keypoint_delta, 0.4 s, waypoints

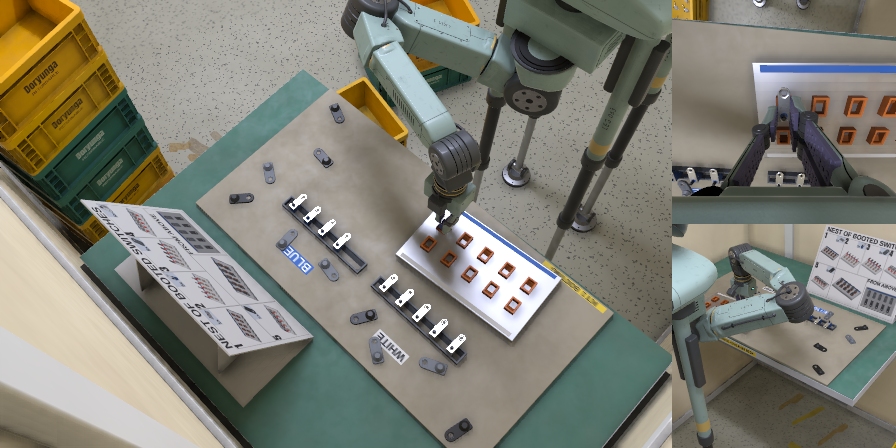R 119 1311 641, 0 100 0, 75 0 -66, 14. Base. Camera 1376, -7 90 44, 100 8 0

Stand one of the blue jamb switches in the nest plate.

R499512499505499497496499505 B500500500
